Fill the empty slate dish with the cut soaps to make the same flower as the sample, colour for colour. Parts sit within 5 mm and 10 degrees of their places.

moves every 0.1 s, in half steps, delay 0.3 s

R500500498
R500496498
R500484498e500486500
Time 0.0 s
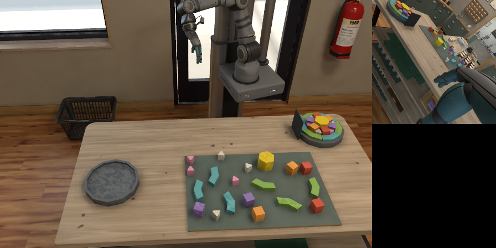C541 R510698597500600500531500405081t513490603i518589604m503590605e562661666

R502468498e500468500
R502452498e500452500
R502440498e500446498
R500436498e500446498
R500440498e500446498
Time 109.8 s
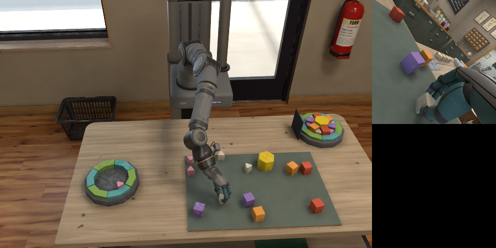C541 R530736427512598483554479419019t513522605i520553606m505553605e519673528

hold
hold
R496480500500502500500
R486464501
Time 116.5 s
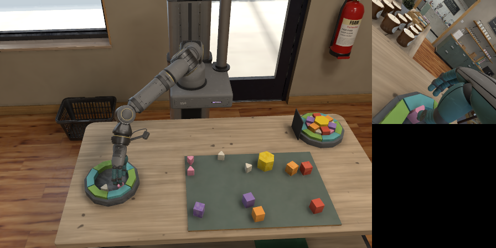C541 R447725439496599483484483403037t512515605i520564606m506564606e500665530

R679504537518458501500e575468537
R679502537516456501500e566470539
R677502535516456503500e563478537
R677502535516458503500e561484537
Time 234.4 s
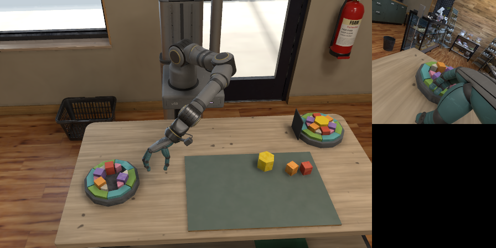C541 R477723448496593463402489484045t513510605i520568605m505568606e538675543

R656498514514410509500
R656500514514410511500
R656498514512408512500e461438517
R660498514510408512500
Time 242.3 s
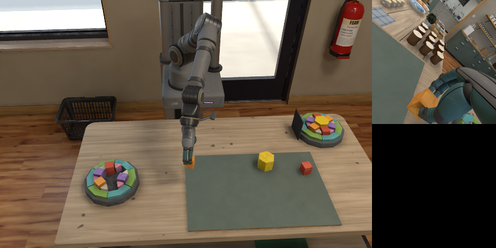C541 R498716452498600494476494403027t513519604i520558605m505557606e520642553

R322500487500540502500
R330502487500534502500
R340502490500530500500
R362504491500524500500
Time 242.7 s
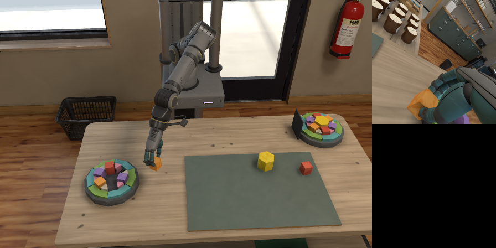C541 R464716450497600496449495414027t513519604i520558605m505558606e512649542

R384508493500518500500
R418514495498512500500
R446518496
R474514497498504502500
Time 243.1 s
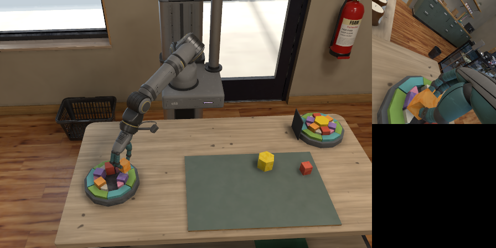C541 R442717448496600497437495422027t513519604i520558605m505558606e503654536

R488506500
hold
hold
hold
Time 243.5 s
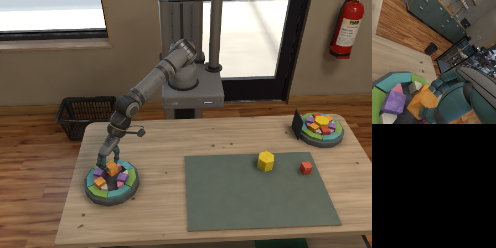C541 R433719448496600497434495425027t513519604i520558605m505558606e496658532

hold
hold
R502500500
hold
R502500502
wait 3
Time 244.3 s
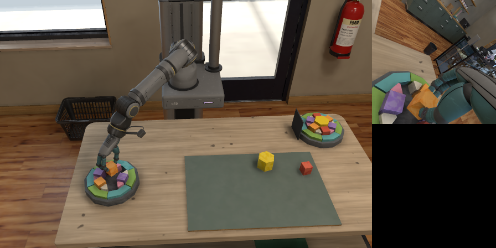C541 R433720448496600496434494425027t513519604i520558605m505558606e496659532

R500500504502502500500
R502502508502504502500
R502504510502504502500
R502506506
R500514502
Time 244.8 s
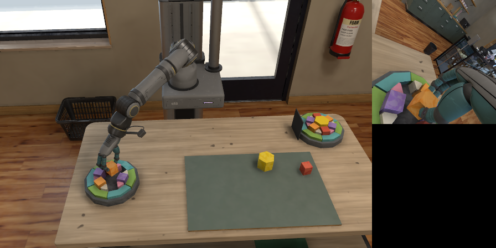C541 R433720448496600497433495426027t513519604i520558605m505558606e497658532

R500522500
R500530500
R500532500
R498534502
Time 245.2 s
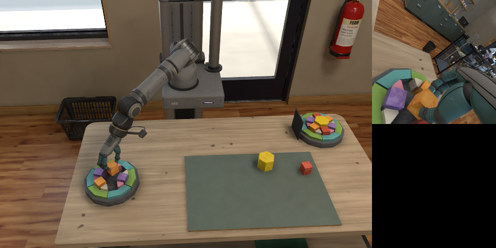C541 R433721449495600497432494427027t513519604i520558605m505558606e498658532

R498532500
R500528500
R500520500
R500514500
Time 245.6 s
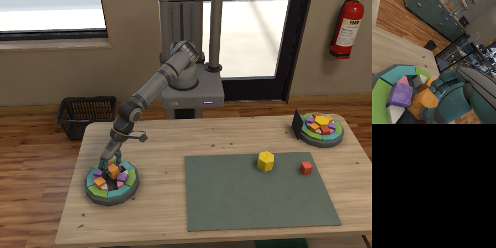C541 R433726449495600497432494427027t513519604i520558605m505558606e498660531

R500510500
R500506500
hold
hold
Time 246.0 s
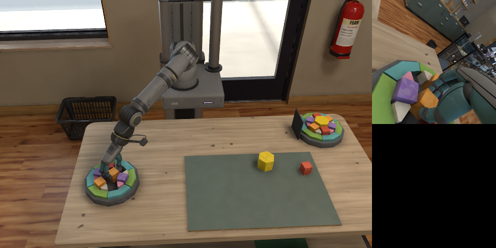C541 R433730449495600497432494427027t513519604i520558605m505558606e497662531

hold
R500498502
R502498502500502500500
R506498506
R508498508
R510498510
R510498510
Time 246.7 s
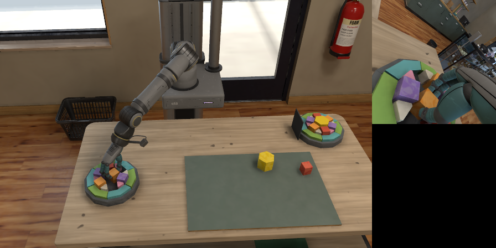C541 R434731449495600497432494427027t513519604i520558605m505558606e498662531

R510498510
R510498510
R510500510
R510498510
